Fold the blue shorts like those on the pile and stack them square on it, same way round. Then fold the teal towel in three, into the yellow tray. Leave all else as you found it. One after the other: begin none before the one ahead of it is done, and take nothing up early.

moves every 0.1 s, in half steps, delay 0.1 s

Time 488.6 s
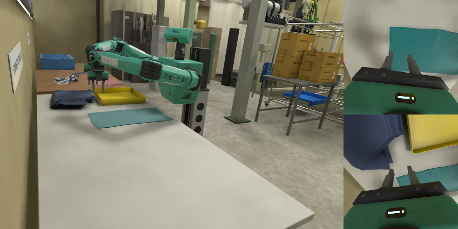C518 R382586631502600495591500542039e404523722 L405586583498600505591500542041e491539533

B462542515
B467537513
B473531511
B480524509
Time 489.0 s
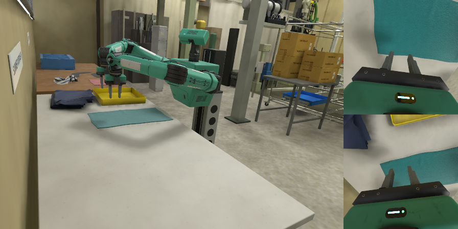C518 R406586616502600495589500546039e423523708 L431586569497600505589500546041e517539523

B487516506
B494507503
hold
hold
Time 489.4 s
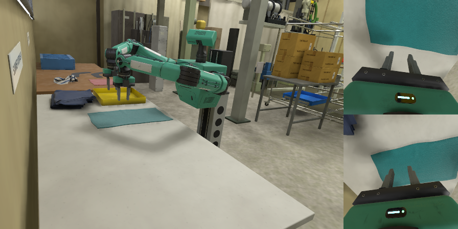C518 R413586610502600496588500548039e427523705 L439586564497600505588500547041e523539520

hold
hold
R500498496 L500498498
R490502494 L490502496
